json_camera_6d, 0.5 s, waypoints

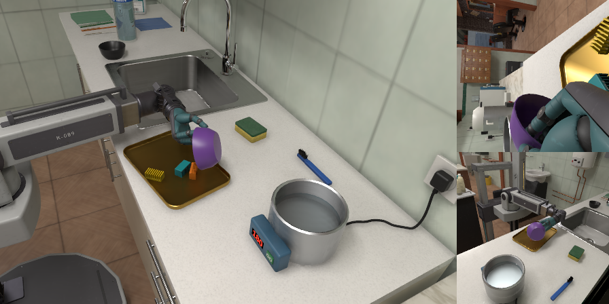R -69 -61 951, 83 5 -55, -26 91 -31, 0, tips 16 40 121, 21 55 121, 4 48 122, -12 50 120, -27 66 107. Camera 676, 5 -78 -62
{"arm": {"position": [-0.069, -0.061, 0.951], "rotation": [-0.487, -0.402, -0.776, -0.262, 0.914, -0.309], "gripper": 0.000, "thumb": [0.016, 0.040, 0.121], "index": [0.021, 0.055, 0.121], "middle": [0.004, 0.048, 0.122], "ring": [-0.012, 0.050, 0.120], "little": [-0.027, 0.066, 0.107]}}

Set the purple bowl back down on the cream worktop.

{"arm": {"position": [-0.036, -0.066, 0.925], "rotation": [-0.300, -0.427, -0.853, -0.276, 0.895, -0.351], "gripper": 0.000, "thumb": [0.008, 0.060, 0.111], "index": [0.020, 0.042, 0.116], "middle": [0.005, 0.043, 0.119], "ring": [-0.012, 0.046, 0.118], "little": [-0.028, 0.066, 0.107]}}
